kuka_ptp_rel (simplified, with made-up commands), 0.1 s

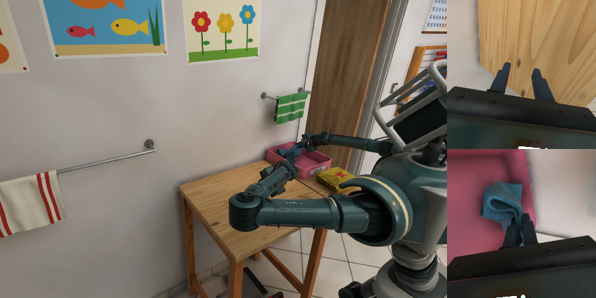R joints 73 39 -78 62 42 -34 -48, 753 -316 124, 85 -1 -53, 53 1 85, 8. L joints 87 60 -93 130 47 -75 -14, 473 208 150, 64 -1 -77, -77 2 -64, 40. Torso joints 412. Base. Camera -194 818 762, 77 -48 -43, -53 -85 1

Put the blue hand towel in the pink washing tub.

R: PTP_REL {A1 0.40, A2 0.39, A3 -0.41, A4 0.69, A5 3.53, A6 -3.24, A7 -2.24}
R: GRIP(4.6)
